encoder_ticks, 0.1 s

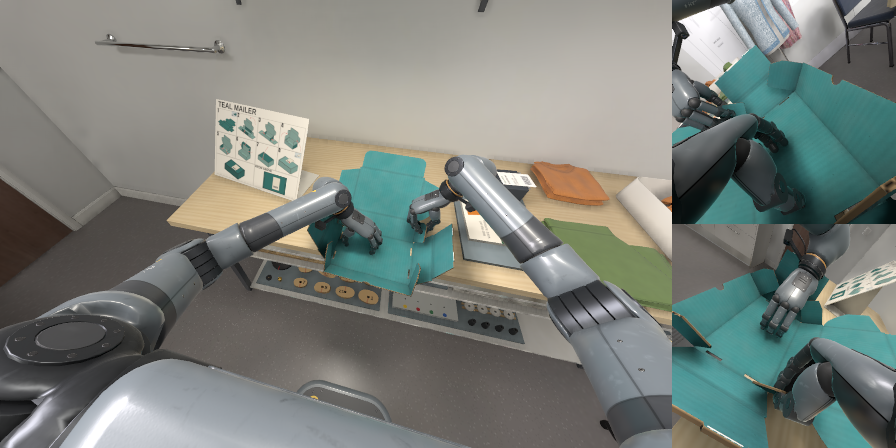R joints 51 33 -38 71 80 -85 -50, 618 -134 870, -11 -16 -98, 7 98 -17, 0, tips 17 35 121, 24 48 122, 6 54 124, -13 56 122. L joints 38 34 -43 91 78 -69 -49, 546 45 818, 1 0 -100, 3 100 0, 67, tips 17 -5 124, 27 -88 125, 6 -89 124, -16 -89 121. Torso joints 657. Base. Camera 122 19 1409, 64 15 -76, 24 -97 0
2629,2425,1611,2861,2955,1085,1478,0,17,35,121,24,48,122,6,54,124,-13,56,122,2483,2437,1554,3085,2932,1258,1493,67,17,-5,124,27,-88,125,6,-89,124,-16,-89,121,657,0,0,2048

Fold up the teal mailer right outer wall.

2634,2421,1609,2845,2954,1084,1474,0,21,65,106,23,30,113,6,39,117,-12,47,118,2480,2430,1545,3066,2928,1264,1482,66,16,-6,124,27,-88,125,6,-88,124,-17,-89,121,656,0,0,2048
